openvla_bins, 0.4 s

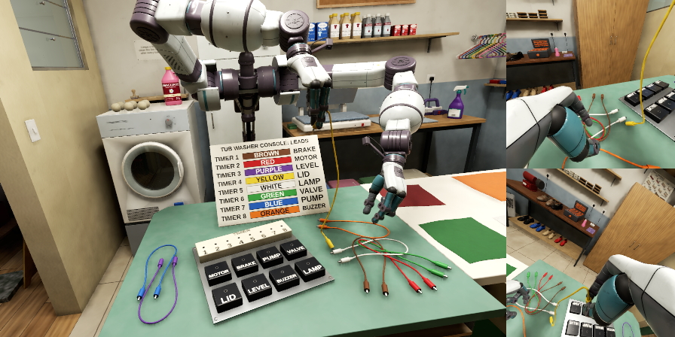R 166 -126 720, 10 93 36, 10 35 -93, 0, tips 21 42 152, 24 69 155, 9 56 79. L 367 138 846, -43 87 25, -11 -33 94, 17, tips 21 -32 153, 22 -85 155, 8 -54 93. Base. Camera 536, -7 -93 -35

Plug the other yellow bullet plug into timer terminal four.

128 128 128 128 128 128 0 128 128 128 128 128 128 128 128 128 120 124 132 133 152 119 40 128 128 128 128 128 128 128 128 128 128 128 128
